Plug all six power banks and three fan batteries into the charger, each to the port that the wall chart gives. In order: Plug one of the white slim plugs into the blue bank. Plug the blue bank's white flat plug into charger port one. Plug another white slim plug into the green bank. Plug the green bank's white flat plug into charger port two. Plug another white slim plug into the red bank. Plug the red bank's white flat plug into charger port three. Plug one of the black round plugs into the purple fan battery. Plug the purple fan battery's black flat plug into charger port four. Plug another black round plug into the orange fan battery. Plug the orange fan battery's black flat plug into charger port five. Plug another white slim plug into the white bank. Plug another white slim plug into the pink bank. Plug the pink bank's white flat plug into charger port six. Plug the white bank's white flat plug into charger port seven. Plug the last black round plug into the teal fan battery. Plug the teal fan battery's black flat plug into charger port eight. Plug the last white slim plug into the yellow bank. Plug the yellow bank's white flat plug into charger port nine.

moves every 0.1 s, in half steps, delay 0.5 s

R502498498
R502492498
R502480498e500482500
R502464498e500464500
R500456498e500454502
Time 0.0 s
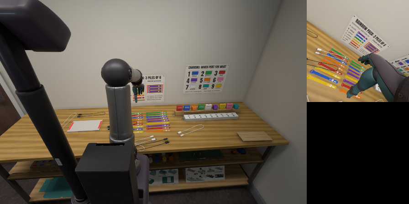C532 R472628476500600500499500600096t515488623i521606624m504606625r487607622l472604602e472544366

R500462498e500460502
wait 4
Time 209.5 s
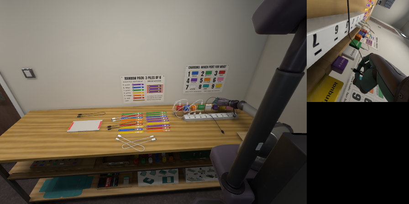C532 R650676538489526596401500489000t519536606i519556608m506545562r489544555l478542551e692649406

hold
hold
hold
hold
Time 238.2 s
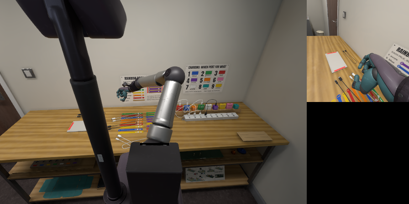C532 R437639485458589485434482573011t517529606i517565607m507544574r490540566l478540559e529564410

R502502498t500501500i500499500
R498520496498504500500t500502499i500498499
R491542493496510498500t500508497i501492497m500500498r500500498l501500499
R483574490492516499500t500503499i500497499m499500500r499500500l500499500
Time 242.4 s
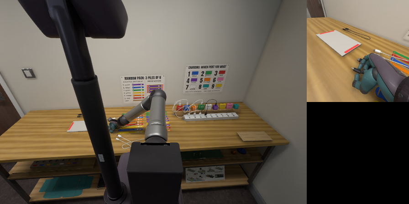C532 R411708471455587479455498589007t518531606i518563608m506543574r490540566l479539560e509605435

hold
hold
Rt500501500i500498500
Rt500504497i501494497m500500499r500500499l500500499
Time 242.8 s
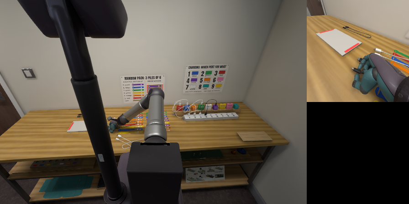C532 R411708471456587477455500589007t518531606i518563607m506543574r490540566l479539560e507603435

Rt501511493i502488492m500500497r500500497l500500497
Rt502516490i503484489l501500497
R502494498t502511494i503488493m500500497r500500497
R502490498t501508496i502491496m500500497r500500497l501501498
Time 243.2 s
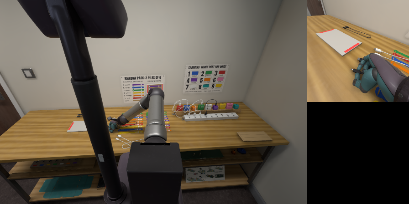C532 R411708471456587477455500589001t518535606i519559608m506543574r490540566l479539560e507603435

R502484498t501506497i502492496m500500497l501500498
R502480498m500500497r500500497l500500498
R502482498m500500497l500500498
Rm500500497r500501497l500500498
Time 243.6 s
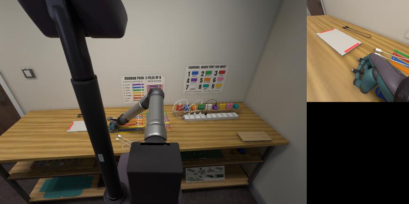C532 R411708471456587477455500589000t518536605i519557607m506543572r490540563l479539557e507603435

hold
Rm500500497r500501498l500501498
hold
hold
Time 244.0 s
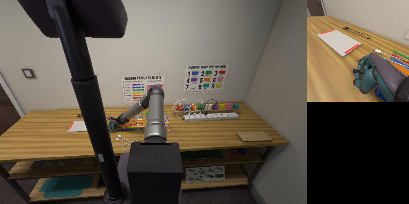C532 R411706471456587477455500589000t518535605i520557607m507544568r490540560l479540554e507602434

Rt501507497m500501499r499501499l500501499
R504484500
R512460503502498500500
R523426506502494496500
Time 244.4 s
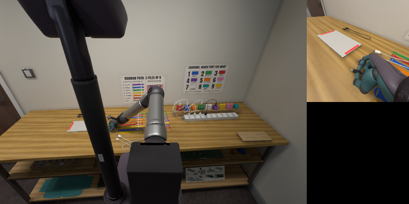C532 R411705471456587477455500589000t518535605i520557607m507544564r490541557l479540552e507600434

R537394510503492492500
R550372515505488487500
R560362518508484483500e491366429
R566360519510478479500t501509496i501491495r500501499
R568360521513474473500t501511495i501489494
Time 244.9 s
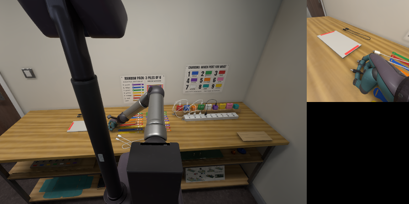C532 R411703471456587477455500589000t518535606i520557607m507545563r490542556l478542551e507599434

R564358520517470468500t502513493i502487492
R556354517521466466500t502515492i502486491
R543350510523464466500t503516491i504485490
R529346505525462465500t503517490i504484489
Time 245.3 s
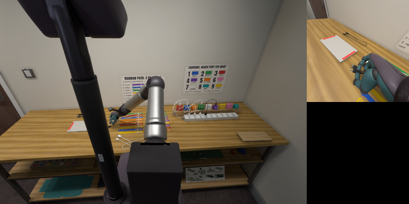C532 R418686474462590477450501586000t518535606i520557607m507545563r490542556l478542551e506580426

R514344501527462467500t503518489i504482488
R497342494529462469500
R487344489527464471500
R479344488527464473500t502517491i504484489
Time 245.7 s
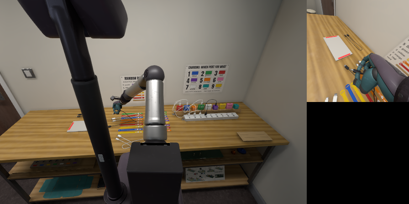C532 R428664477480596481437502578000t518536606i519557607m507545563r490543556l478542551e504562412

R479346488526468477500t502517490i504483488
R483344494526470479500t502513493i503487491m500501499r500501500
R494344497522474482500t501509496i502490494r500501499
R502344500520476482500t501508497i502491495
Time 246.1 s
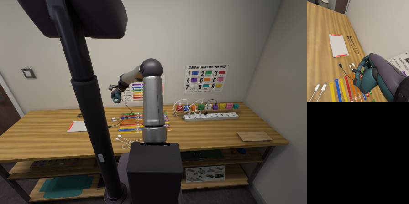C532 R432640479500600493423504564000t518536606i519556608m507545563r490543556l478542551e501552400

R511348491518478478500
R517354470517476468500t501508496r500500501
R520372442516474454500
R523400411514472440500
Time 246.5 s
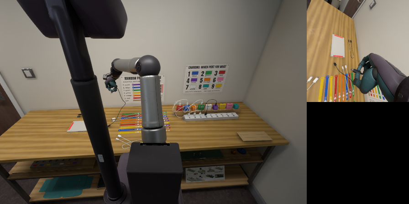C532 R429616478514599509413507549000t518536606i519556608m507545563r490543556l478542551e498547391

R531428392511470431500t501510495i502489493m500500501
R545452385509464427500t501512494i502488492
R567468391507458427500t502514492i501486490
R593478402505452429500t503517490i500484489
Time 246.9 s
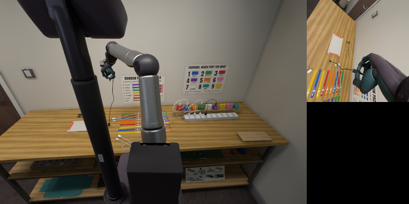C532 R430592478523595522409513538000t518536606i519556608m507546562r490543555l478542551e496545387

R616486416503446433500t503518489i503483488
R634492430502444438500
R645496439502442440500t503518489
R651498445504440441500
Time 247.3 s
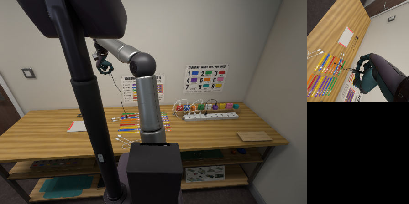C532 R435578463548580535413542525001t518535607i522556608m507546563r490543556l478542551e494542379

R644500449507444447500
R624500455508452457500
R591500467507466469500
R552500481504480481500
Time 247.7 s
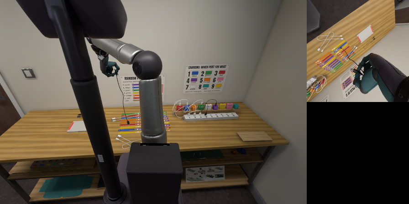C532 R452574450562558553430571504000t518536606i519556608m507546563r490543556l478542551e500537364

Rt502516491i503484489r500500499
Rt502512494i503487492m500500499
Rt501508497i501491495
R504500500
